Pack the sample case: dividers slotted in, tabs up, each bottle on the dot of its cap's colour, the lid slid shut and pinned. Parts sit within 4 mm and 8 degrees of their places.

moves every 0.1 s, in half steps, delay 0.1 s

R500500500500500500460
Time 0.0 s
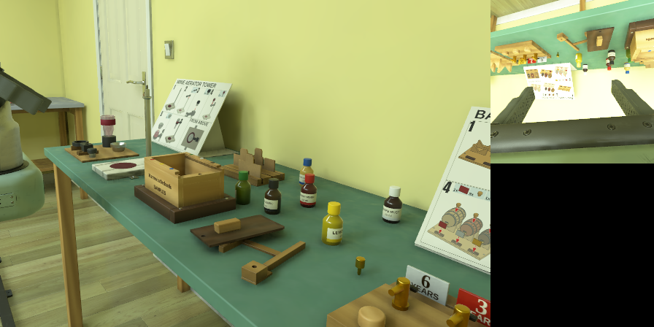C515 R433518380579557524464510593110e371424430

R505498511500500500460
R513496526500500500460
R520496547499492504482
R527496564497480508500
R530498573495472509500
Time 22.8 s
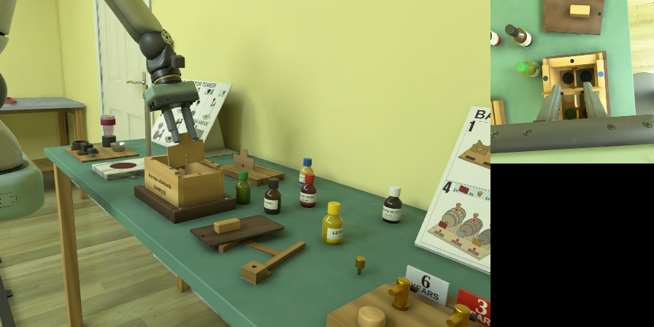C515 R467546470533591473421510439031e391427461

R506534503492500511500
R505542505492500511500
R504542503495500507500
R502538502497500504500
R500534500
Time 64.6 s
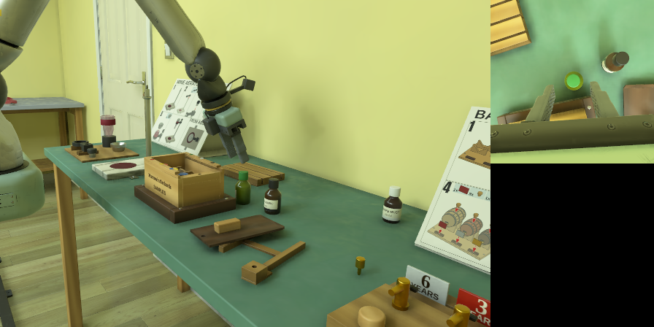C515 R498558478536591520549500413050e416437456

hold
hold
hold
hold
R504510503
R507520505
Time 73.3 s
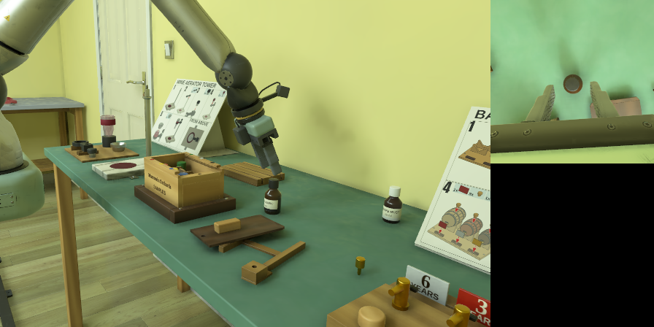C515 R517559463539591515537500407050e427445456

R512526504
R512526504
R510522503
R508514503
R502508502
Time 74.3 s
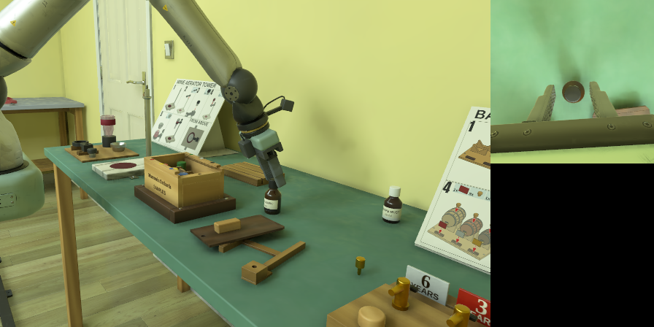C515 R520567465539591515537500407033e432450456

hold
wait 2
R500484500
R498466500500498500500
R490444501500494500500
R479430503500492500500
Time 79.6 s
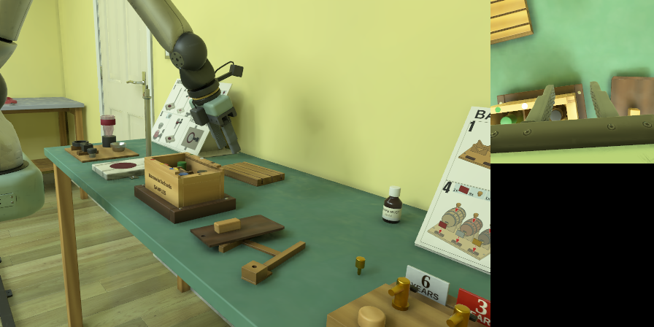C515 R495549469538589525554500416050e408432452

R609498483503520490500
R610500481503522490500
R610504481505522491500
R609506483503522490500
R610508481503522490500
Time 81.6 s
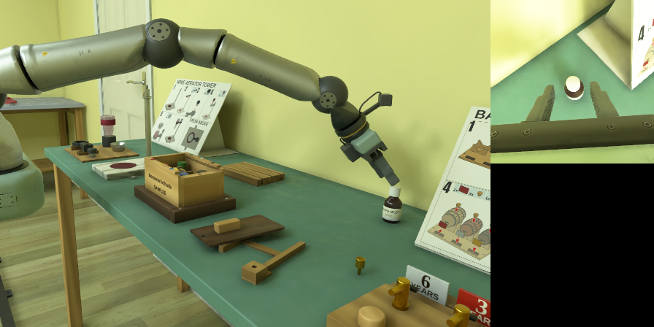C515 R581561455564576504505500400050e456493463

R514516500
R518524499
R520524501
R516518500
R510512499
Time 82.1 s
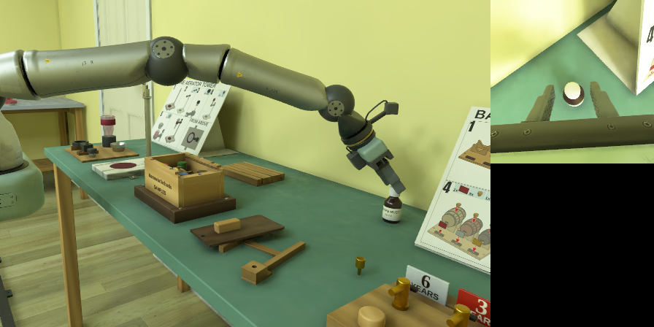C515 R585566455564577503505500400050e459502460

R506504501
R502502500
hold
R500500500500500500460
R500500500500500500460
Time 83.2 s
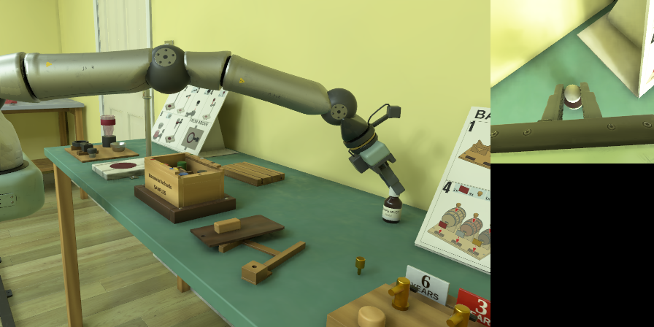C515 R586566455564577503505500400022e460506458

R467450507500498500500
R443448514498494500500
R423448519500490500500
R410456520500486502500
R404462521500484502500
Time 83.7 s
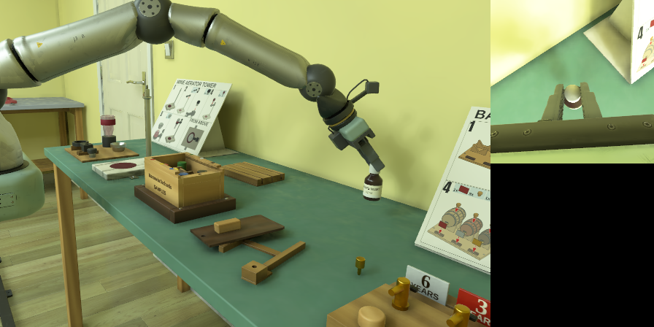C515 R572553458565576507511500401022e452481464

R402466525500484502500
R402468523500484502500
R402470521500484500500e436418469
R402474523502484500500
R400476522502482502500
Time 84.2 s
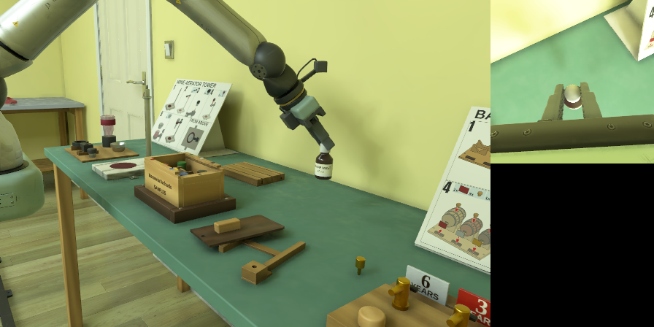C515 R545544465563576516526499403022e434452458

R400476520500482502500
R400478520500482500500
R400480520500482500500
R400482520502484502500
R400484522502484502500
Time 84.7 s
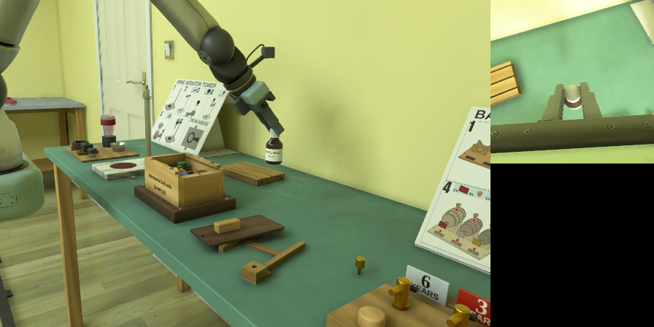C515 R516538471559576527542499409022e415436446

R400486522502484500500
R400488520502484500500e431470488
R400490520500484500500e429472504
R402494523500486500500
R406498519502488502500
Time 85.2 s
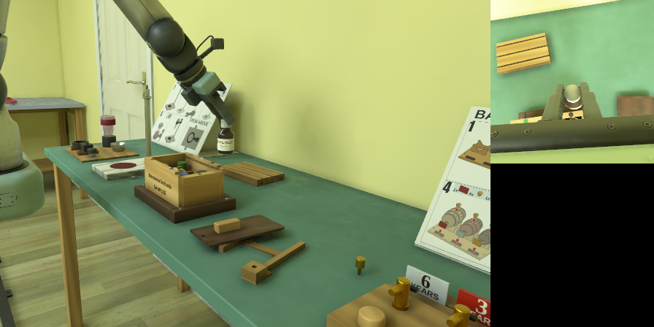C515 R488535478554576535555499417022e396427441

R421504517502490502500
R438510513500494500500
R460516509
R481518505
R494512501
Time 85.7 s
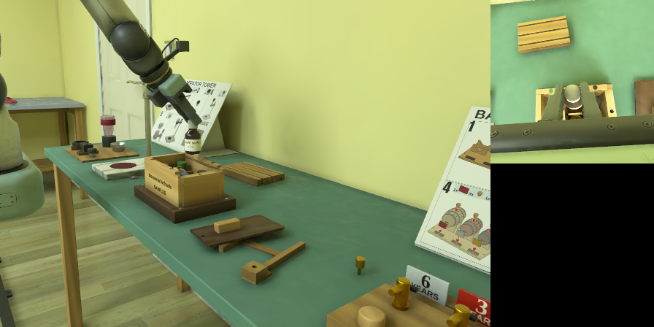C515 R470537481552576538560499420022e383424445

hold
hold
hold
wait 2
R500510500
R500522500
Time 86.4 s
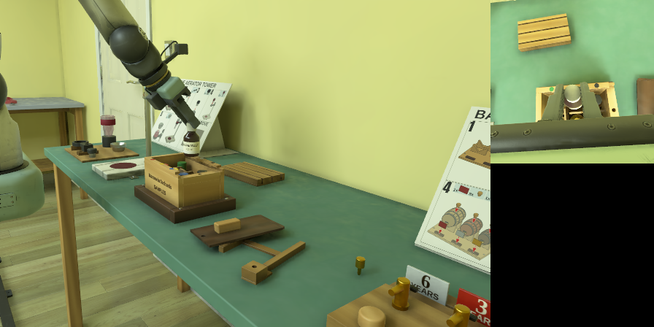C515 R470538481552576538560500420022e383424445

R502536498
R500548500
R500560500
R498566500
R500564498e567526528
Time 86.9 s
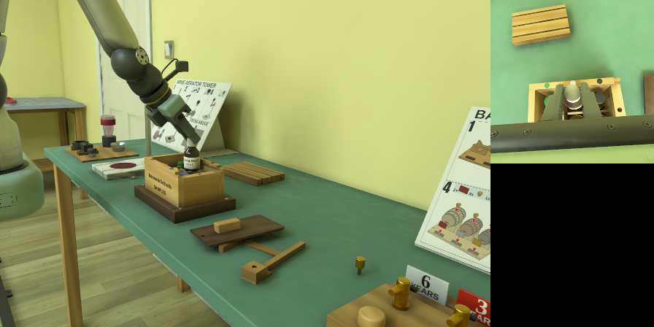C515 R470549482552576539560500420022e396427444

R500558498e557526538
R498546500e543524536
R498532500e530518530
R500518500e519510523
R500510500e510506516
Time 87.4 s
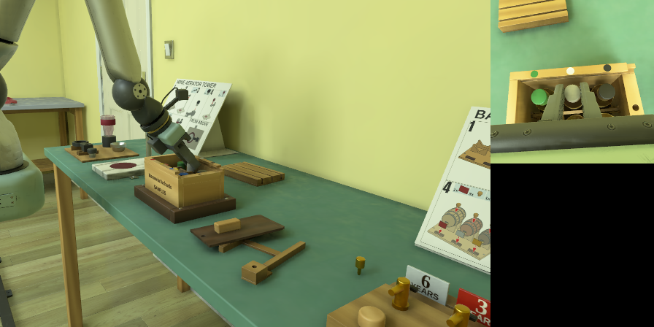C515 R470564481552576539560500420022e410434452

R500504500
hold
hold
R500500500500500500510
R500500500500500500505
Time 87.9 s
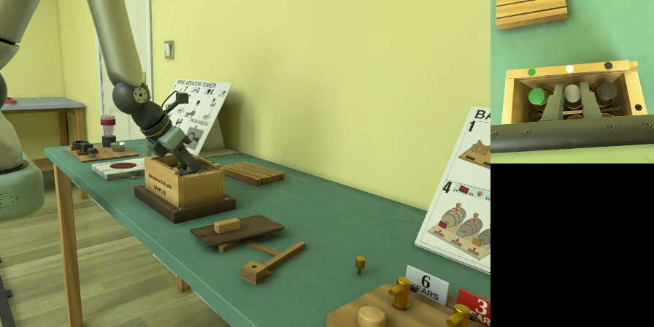C515 R470565481552576538560499420022e411434455

hold
hold
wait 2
R500484500e480490501
R500464500e460480498
R500448498e443472486
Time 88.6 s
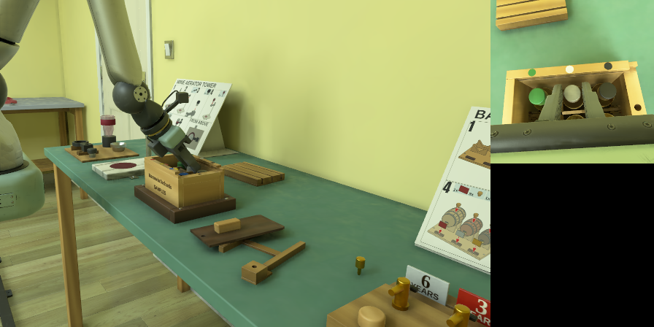C515 R470564481552576538560500420027e410434455

R503442496
R506454487497508504500
R512470475497518506540
R519482466497526508540
R520490456497532510539
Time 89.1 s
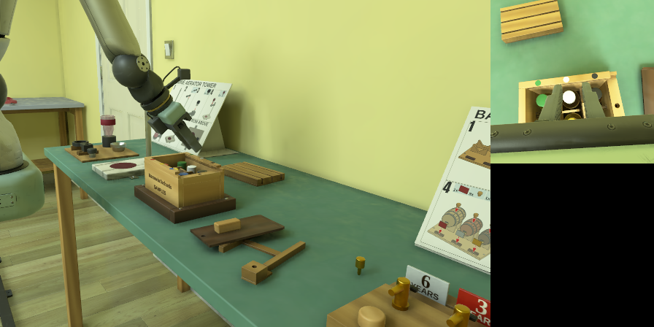C515 R472551478553578534555500416037e396427451

R520496456496534512500
R518498456496534512500
R518502458496534512500
R518504460496534512500
R515506462498532512500
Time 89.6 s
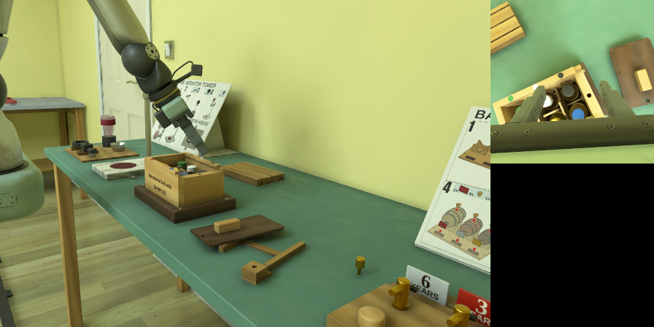C515 R477550466552584515525501403076e395427449

R515504462501532510500
R515506462501534510500
R515510468500534512500
R515508466502534512500
R513508465503532510500
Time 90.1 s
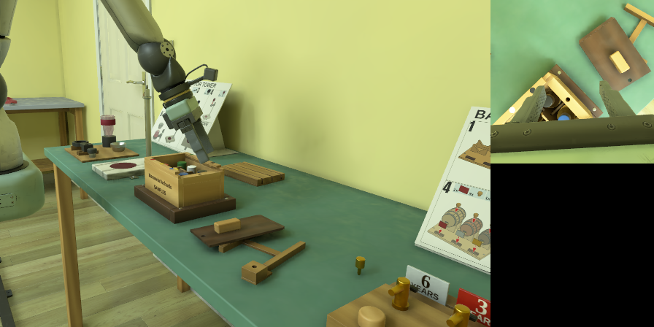C515 R481552456544590499493502400076e400429445

R513510465503532510500
R513512467505534511500e527512498
R513514467505534511500
R512514469505532511500
R513514467507534509500e530516476
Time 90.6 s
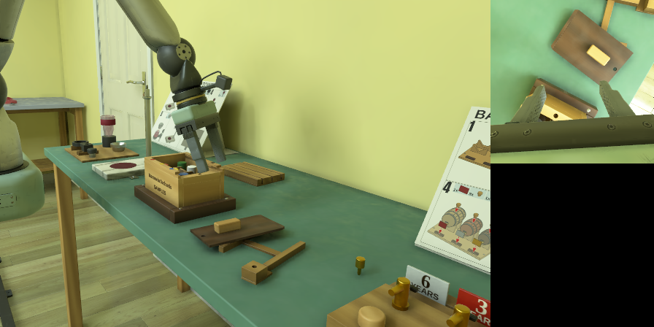C515 R484554447533594491464503407076e407432443

R512516469507534509500e530518470
R512518469507532509500e531520468
R514520470507532509500e531522466
R514522470509534507500e531524464
R514526472509534505500e529524464
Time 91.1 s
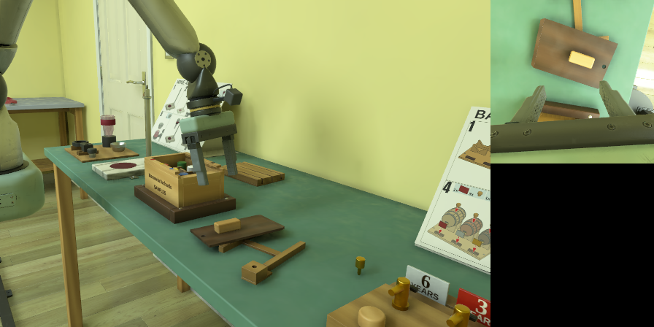C515 R488560438519597488434504425076e415437435

R512528473509532505500e530528462
R512532475509530505500e530530462
R511530481507526505500e525528463
R508528487506520503500e521526469
R505524491504512501500e515520476
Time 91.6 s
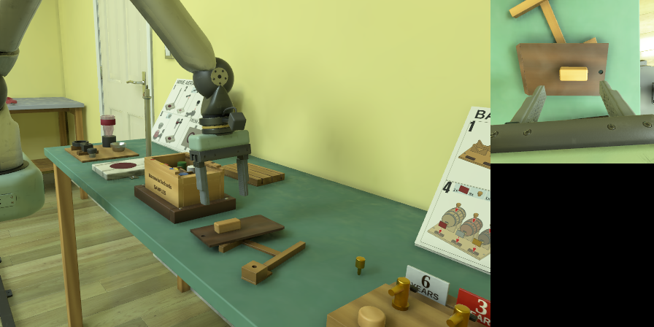C515 R492568431511599492414505449076e423445425

R505520497502506500500e512514484
R502512498
R500504500
hold
hold
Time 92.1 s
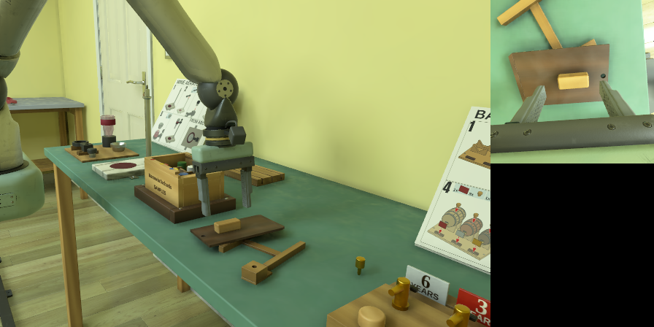C515 R493572430510599493411505454076e426448421

R500512498
R501526496
R503534496
R503536496
R502530498
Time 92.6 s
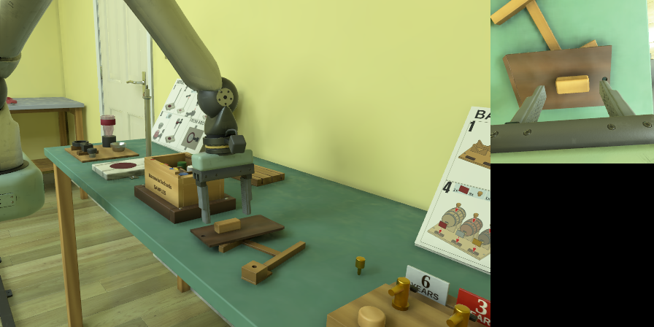C515 R493577429510599493411505454076e429451420

R502520500
R502508500
hold
hold
R500500498502500500460
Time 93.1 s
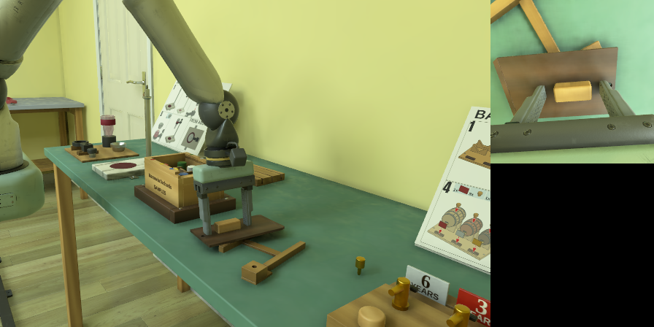C515 R493581429510599493411505454076e432453420

R500500498502500500460
R500500500500500500460
R500500502500500500460
R500500500500500500490
R500500500500500500490
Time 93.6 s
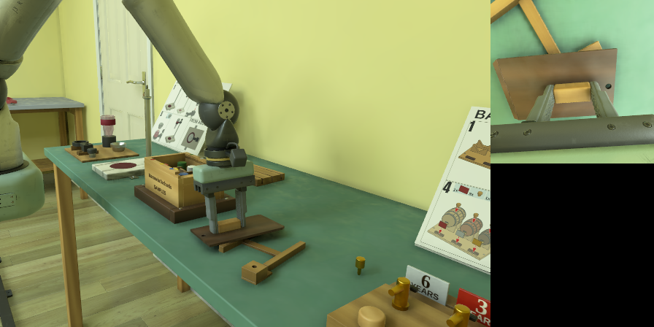C515 R493581429509599494411506454049e432453420

R500500500500500500490
hold
R500500500
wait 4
R500486500500498500500
R500472500500494500500
R500466500500484500500
R500466500500474502500
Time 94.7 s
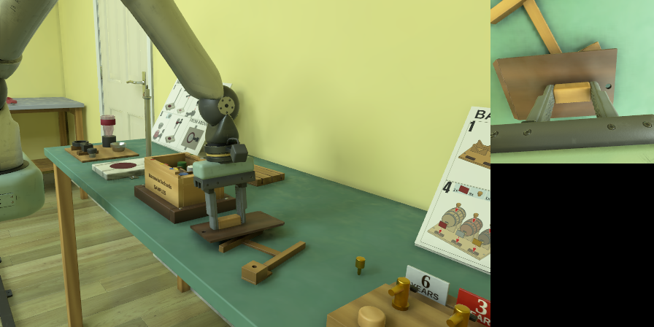C515 R493578429510599494412506452049e430452419

R500468502502468502500
R500468502502466502500
R500470502500464502500
R501472504500464502500e486494488
R500472502501466504500e486496488
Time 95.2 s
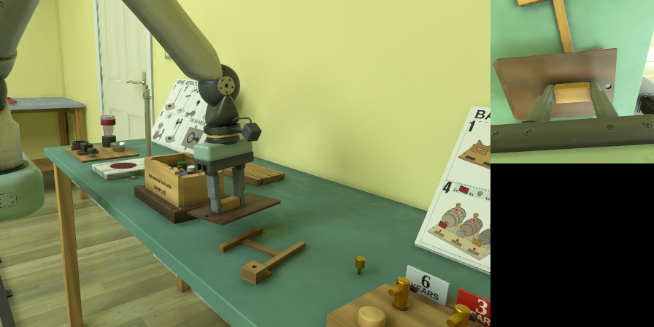C515 R493569429509600497430504428049e424449413

R499474504501466504500e486498484
R499476504500464502500
R499476504500464502500
R499474504500464502500
R499476504500466502500e491504477
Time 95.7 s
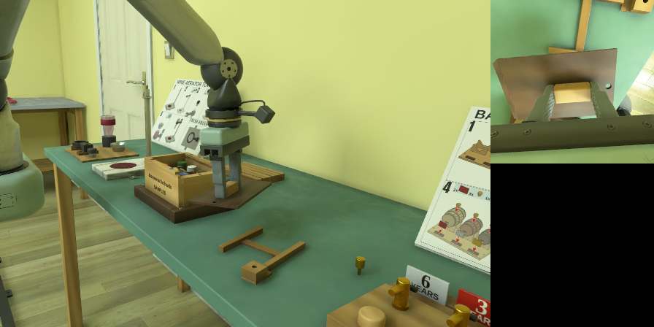C515 R493562431507600500459503409049e421449409

R499476504500466502500e492510469
R499476504500466502500e492510473
R499476506500464502500e493510475
R499476508500464502500e496514471
R499476506498466502500e497520467
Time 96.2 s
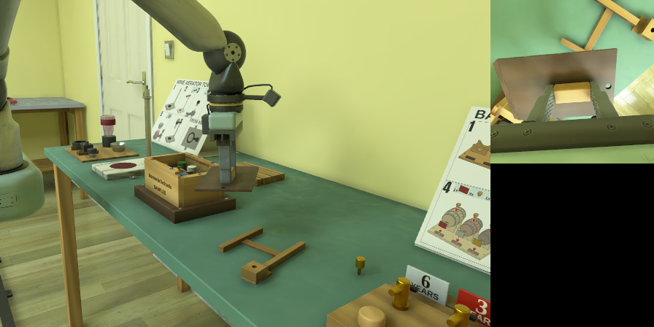C515 R493555432505600502492502400049e418450402

R499476508498466502500e498522467
R500476512498464502500e502524470
R500480514498464502500e506524475
R499492518500466502500e508522483
R499502522500466502500e514526486
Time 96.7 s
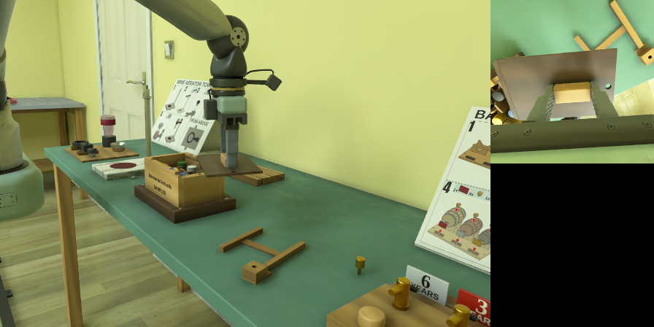C515 R493549435503600501526500404049e418456394

R499516518498466502500e519536480
R498524512498468502500e521536483
R499524508498472502500e517538480
R499522504498478500500e517554468
R500520502500486500500e512550469
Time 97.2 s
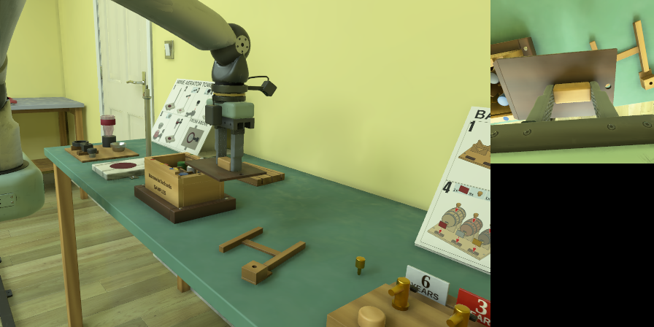C515 R492553439501600500555499416049e422465389

R500516500e508532483
R500508502500498500500e505514495
R500504500
hold
hold
